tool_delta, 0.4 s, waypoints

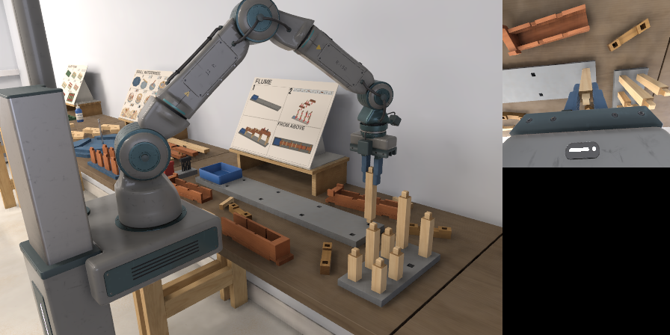R 299 393 1032, 0 100 0, 65 0 -76, 21. Base. Camera 548, -2 32 95, 100 5 0

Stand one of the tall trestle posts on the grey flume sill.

R500500511500500500488 B500500500
